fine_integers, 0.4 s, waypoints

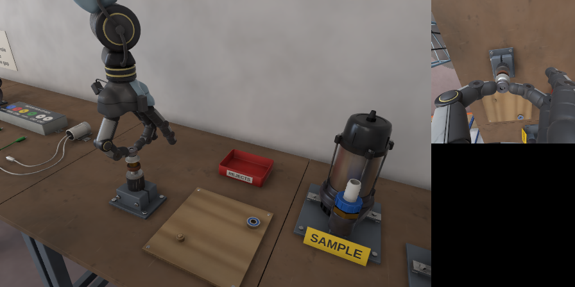R 493 -104 914, 0 0 -100, 99 -11 0, 20, tips 0 -24 157, 30 95 176, 0 20 159, -30 103 173. Camera 83 -557 1274, 76 42 -50, 50 -87 3
49305,-10383,91414,23441,20886,-45,2009,0,-2376,15699,3034,9462,17645,0,1962,15926,-3034,10344,17261

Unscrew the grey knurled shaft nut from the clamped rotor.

49205,-10281,91302,13228,28546,-27,524,0,-1575,15370,3034,9412,17679,0,542,15282,-3034,10132,17380
